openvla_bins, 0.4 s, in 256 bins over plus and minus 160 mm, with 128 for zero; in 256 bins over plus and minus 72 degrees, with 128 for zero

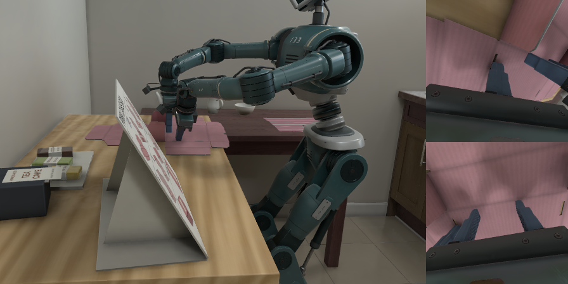R -165 -57 1510, -4 96 29, -12 -29 95, 66. L -120 -19 1426, -22 73 65, -19 -68 70, 0. Base. Camera 405, 3 -96 -28

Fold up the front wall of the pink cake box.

153 121 165 128 129 128 231 162 106 141 111 133 136 0 128 128 128
